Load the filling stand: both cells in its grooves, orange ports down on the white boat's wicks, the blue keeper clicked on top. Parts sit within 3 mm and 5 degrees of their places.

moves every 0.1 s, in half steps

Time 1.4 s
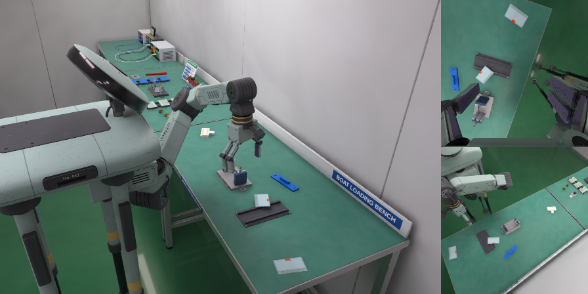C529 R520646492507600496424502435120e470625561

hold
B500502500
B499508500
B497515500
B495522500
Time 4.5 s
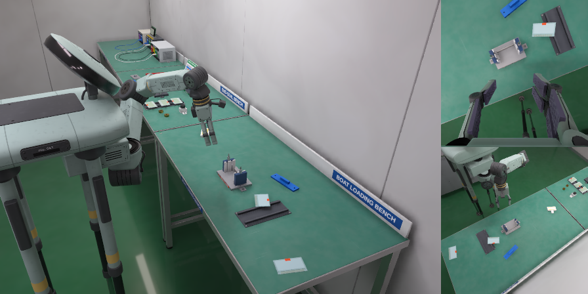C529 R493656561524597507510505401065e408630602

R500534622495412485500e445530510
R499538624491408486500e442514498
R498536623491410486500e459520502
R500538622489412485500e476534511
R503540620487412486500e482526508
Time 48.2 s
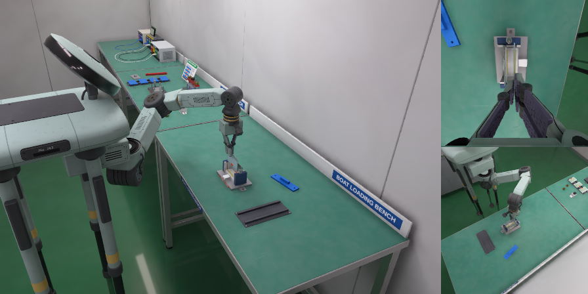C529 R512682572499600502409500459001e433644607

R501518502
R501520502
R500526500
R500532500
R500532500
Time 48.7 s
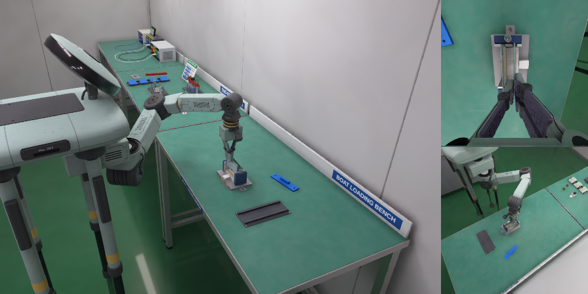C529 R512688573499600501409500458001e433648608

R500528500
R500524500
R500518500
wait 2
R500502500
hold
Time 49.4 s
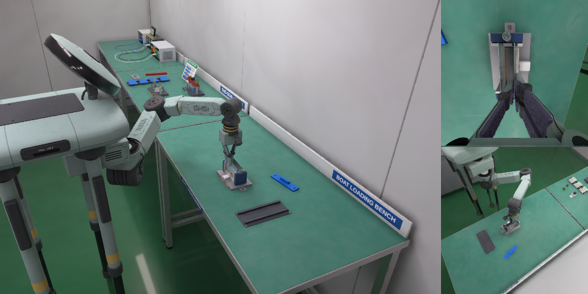C529 R512693573500600501409500458001e432650609

R500502500500500500510
R500500500500500500507
hold
hold
R500496500
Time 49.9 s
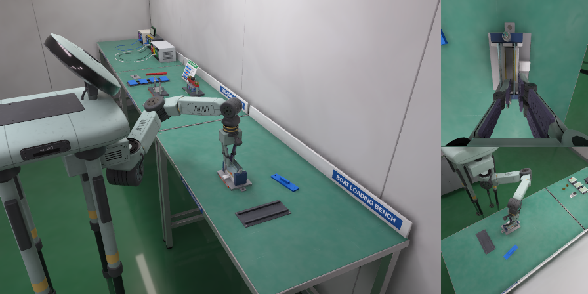C529 R512693573500600501409500458013e432650609

R500488500
R500474500
R506452499501500497500
R518438496503498492517
R554454492506494480500
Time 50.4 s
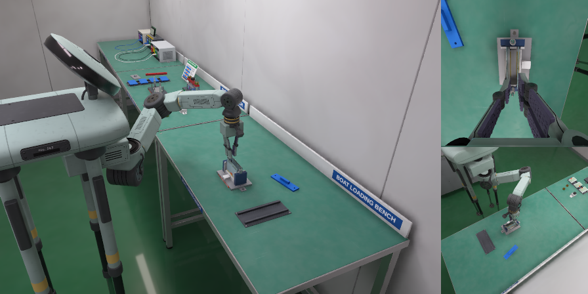C529 R515682572504600503410505457017e433645607

R592482490509492467500
R619504486507490464500
R625520484503488470500
R622534483494488483500
R622542483484488494500
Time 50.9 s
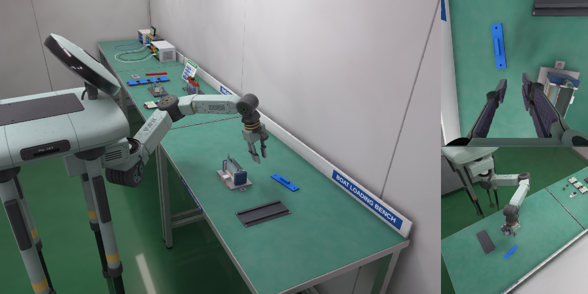C529 R547685568526596505418525448030e449646602

R611546483472492502500
R596544484466494507500
R578536488468496508500
R563530488472496506500
R543522493479498503500
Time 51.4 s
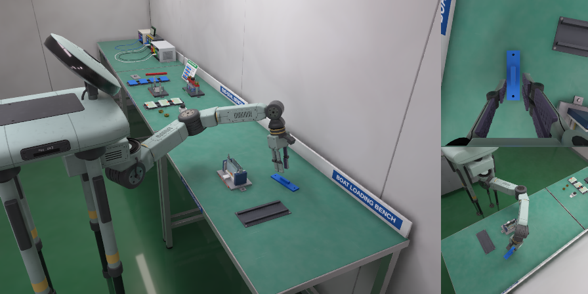C529 R569695564519596479420503440030e470658592

R524514495487500501500
R512506497
hold
R501500502500498500500
hold
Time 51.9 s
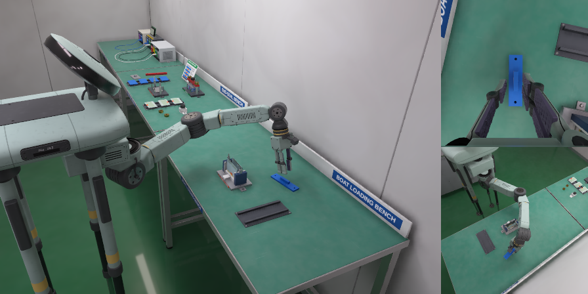C529 R572696564518595475420500440030e474660590

hold
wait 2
R501508497
R502516495500502500500
R503526492
R502534490
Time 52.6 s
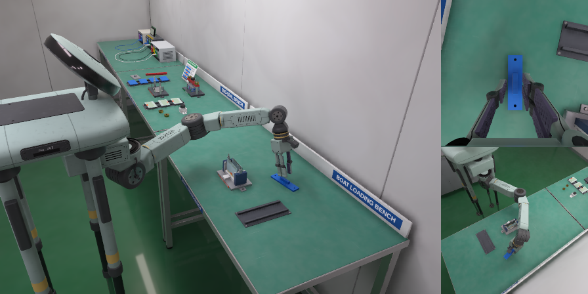C529 R572700562518595475420500440030e474661590

R503532492
R504528494
R504522494
R505516496500500500470
hold
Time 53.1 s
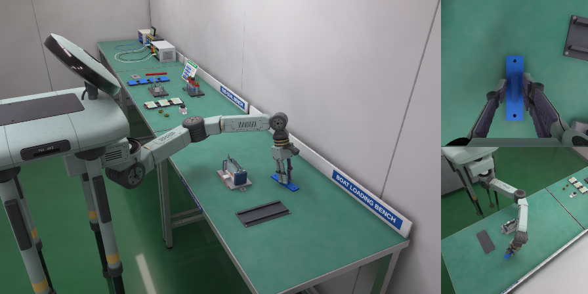C529 R573706561518595475420500440028e474665591

hold
hold
hold
hold
hold
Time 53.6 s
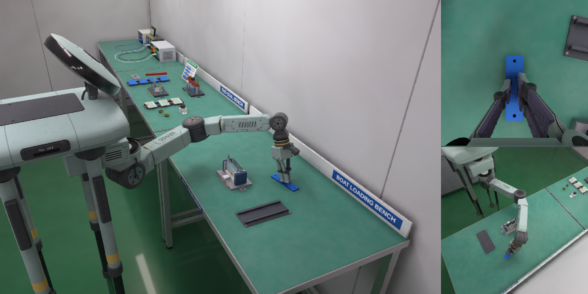C529 R573706561518595475420500440012e474665591

hold
hold
R500492500
R500484500
R500472500
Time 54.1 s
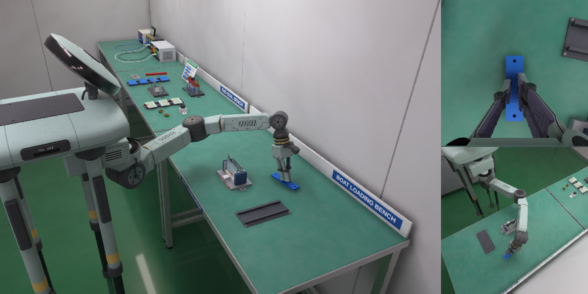C529 R573704561518595475420500440011e474664590

R500468500
R499472498
R499482498
R500492500
hold
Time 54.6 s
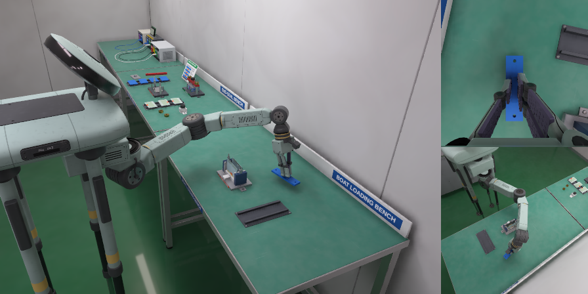C529 R573699561518595475420500440011e475661589

hold
R500488500
R498474501
R496450502
R490430502500502500500
R472412502500504500500
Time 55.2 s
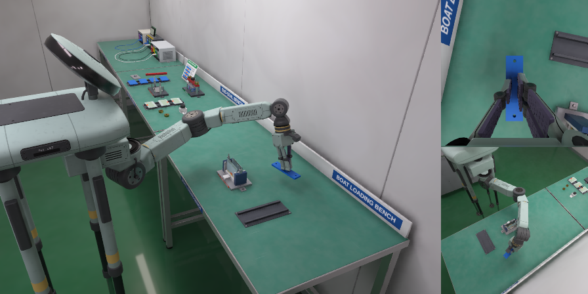C529 R572689561518595475419500441011e475656588

R452400505500506500500
R431404508500508500500
R414416509500510500500
R397444511498512501500
R387470513499512503500
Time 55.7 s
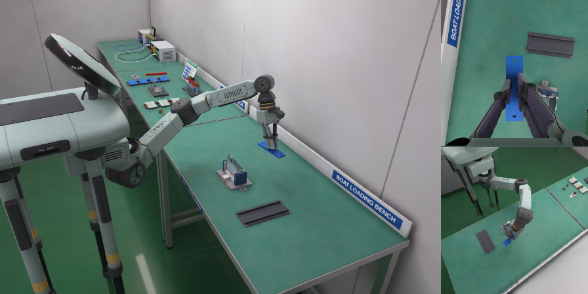C529 R552666563517595474415501447011e461646595

R391500513499512503500
R403524510499512503500
R416542509499510503500
R425552509499510503500
R437550507498508501500
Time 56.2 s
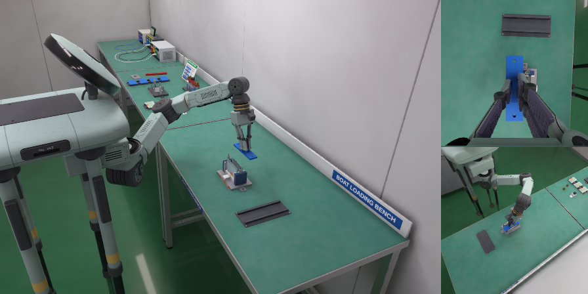C529 R527672566514595473410501456011e440653608

R450544506498506501500
R466530503
R481518502501502502500
R492508502501502502500
hold
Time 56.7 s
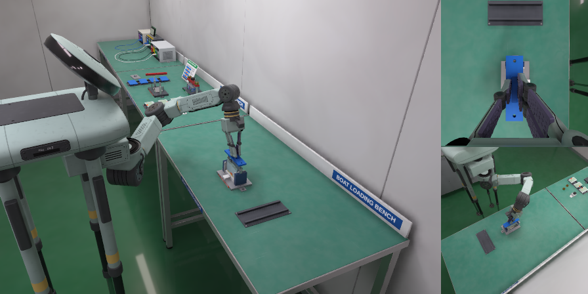C529 R519679567513595472409501458011e432658611

hold
hold
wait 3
R499506498499500498500
R497512499
R498514501
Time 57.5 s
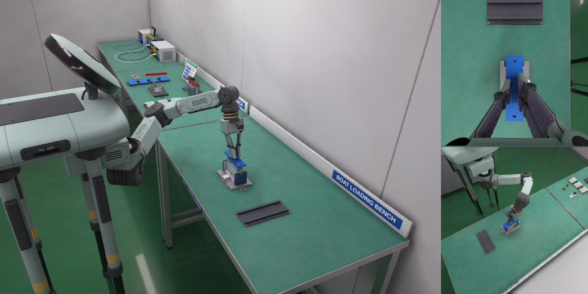C529 R518681567513595472409501459011e432659611

R500512500
R502512499
R500512500
R500514500
R500514500500502500500
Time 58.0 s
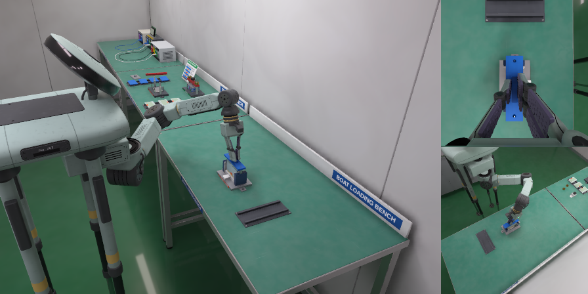C529 R518684567514595472409501459011e431661612

hold
R500506500
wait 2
R500514500
R500524500
R500532500
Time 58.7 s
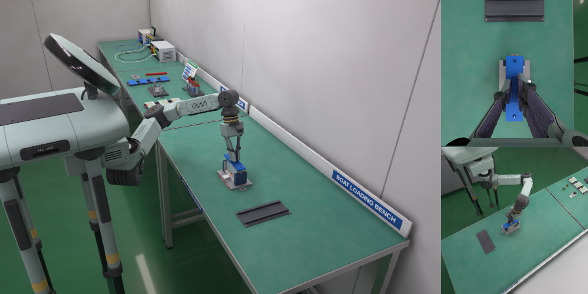C529 R518685567513595472409501459011e431662612

R500538500
hold
hold
R500526500
R500514500
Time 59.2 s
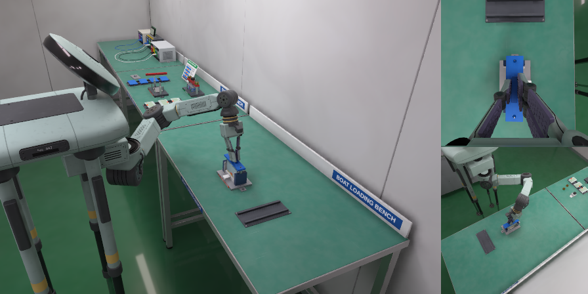C529 R518685567515595471409502459011e431662612

R500504500
R500496500
R500494500
hold
hold
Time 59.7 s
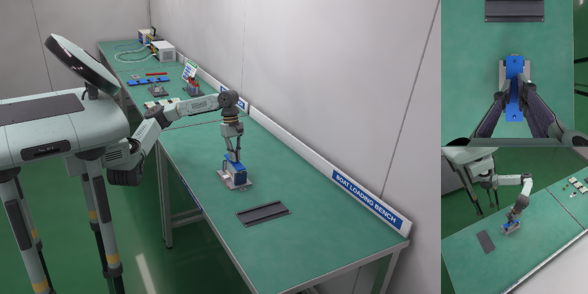C529 R518685567514595471409501459011e431662612

R500496500500500500523
hold
R499492503
R499480503
R494458501
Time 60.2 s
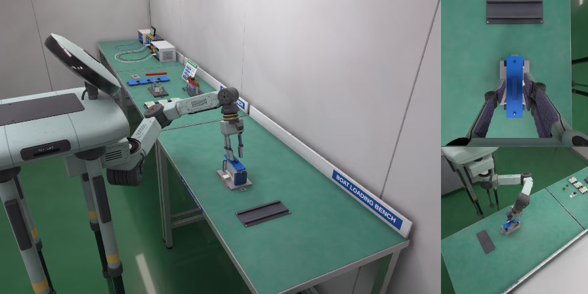C529 R518681567514595471409501459034e431660612

R488438499503500501535
R472428493e480440490
R460430486500500500500e466440489
R457442485e470460492
R464456484e478476495
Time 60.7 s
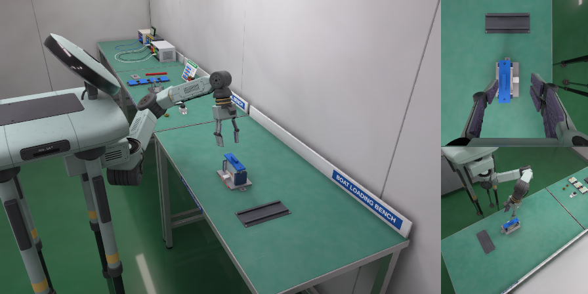C529 R509663565514595472409501459066e426648609

R474472488
R483482492
hold
R500498500
hold
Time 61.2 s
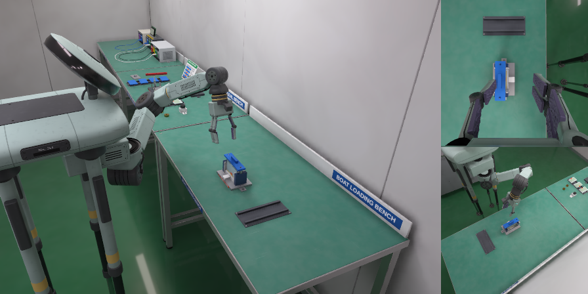C529 R506660563514595472409501459070e424645609

hold
hold
hold
hold
hold
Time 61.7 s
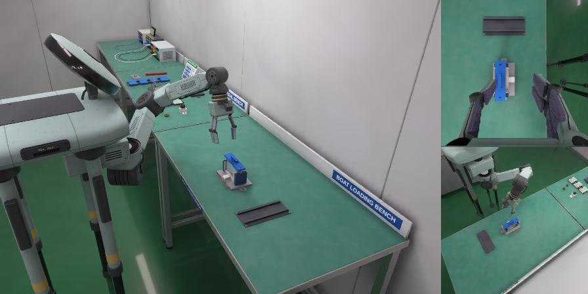C529 R506660563513595472409501459070e424645609

hold
hold
hold
hold
hold
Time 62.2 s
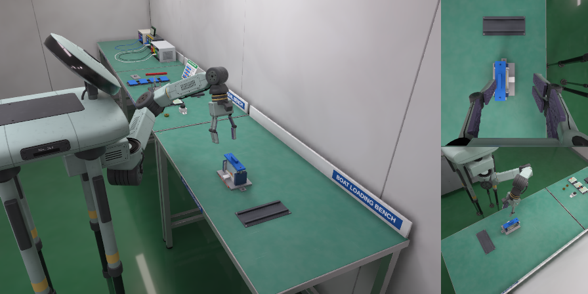C529 R506660563513595472409501459070e424645609

done
